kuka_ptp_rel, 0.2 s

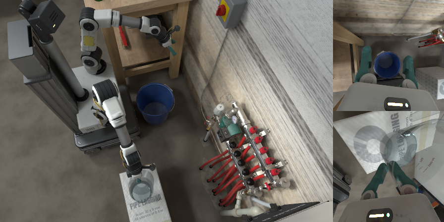R joints 44 12 -35 127 1 22 -78, 131 -560 525, -2 -36 -93, 1 -93 36, 4. L joints -25 5 -11 100 2 40 -2, 523 54 705, 54 -15 -83, -26 -97 0, 72. Torso joints 202. Camera 174 -757 1705, 17 40 -90, 95 -31 4

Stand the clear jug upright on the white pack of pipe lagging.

R: PTP_REL {A1 5.69, A2 2.49, A3 4.58, A4 0.39, A5 6.69, A6 -3.09, A7 -6.70}
R: GRIP(0.3)
